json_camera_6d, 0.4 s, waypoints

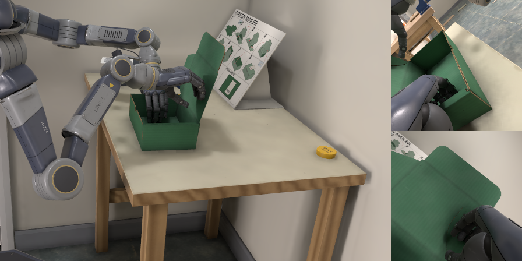R -14 -88 1349, 48 66 58, 76 -64 10, 24, tips 15 27 125, 21 67 126, 4 67 125, -13 67 122, -28 69 109. L -146 -49 1521, -7 93 37, -30 -37 88, 61, tips 15 -9 124, 21 -85 125, 4 -85 125, -12 -86 122, -28 -88 110. Base. Camera 1389, 9 -91 -40
{"right": {"position": [-0.014, -0.088, 1.349], "rotation": [-0.445, -0.393, 0.805, 0.758, -0.644, 0.104], "gripper": 0.024, "thumb": [0.015, 0.027, 0.125], "index": [0.021, 0.067, 0.126], "middle": [0.004, 0.067, 0.125], "ring": [-0.013, 0.067, 0.122], "little": [-0.028, 0.069, 0.109]}, "left": {"position": [-0.146, -0.049, 1.521], "rotation": [-0.953, 0.046, -0.300, -0.295, -0.373, 0.880], "gripper": 0.061, "thumb": [0.015, -0.009, 0.124], "index": [0.021, -0.085, 0.125], "middle": [0.004, -0.085, 0.125], "ring": [-0.012, -0.086, 0.122], "little": [-0.028, -0.088, 0.110]}, "base": [0.000, 0.000, 0.000]}

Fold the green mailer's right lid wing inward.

{"right": {"position": [-0.059, -0.090, 1.338], "rotation": [-0.508, -0.381, 0.772, 0.771, -0.600, 0.212], "gripper": 0.026, "thumb": [0.016, 0.028, 0.124], "index": [0.021, 0.067, 0.125], "middle": [0.004, 0.070, 0.126], "ring": [-0.013, 0.066, 0.121], "little": [-0.028, 0.069, 0.109]}, "left": {"position": [-0.149, -0.038, 1.529], "rotation": [-0.952, 0.038, -0.305, -0.294, -0.400, 0.868], "gripper": 0.063, "thumb": [0.017, -0.007, 0.125], "index": [0.020, -0.082, 0.126], "middle": [0.003, -0.087, 0.128], "ring": [-0.012, -0.085, 0.122], "little": [-0.028, -0.090, 0.109]}, "base": [0.000, 0.000, -0.001]}
